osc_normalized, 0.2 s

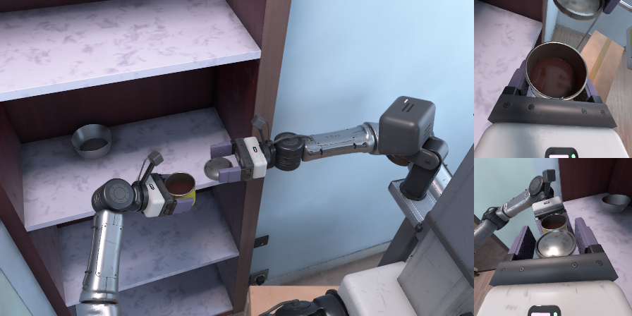R 433 306 159, 0 100 0, 100 0 0, 70. L 426 405 83, 22 -88 -42, -97 -24 0, 70. Base. Camera -239 495 915, 65 -23 -73, -27 -96 5

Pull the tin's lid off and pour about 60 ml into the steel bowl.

[0.075, 0.008, -0.072, 0.000, 0.000, -0.269, -0.27, 0.128, 0.139, 0.015, 0.017, 0.011, 0.144, -0.28, 0.000, 0.000, 0.000]
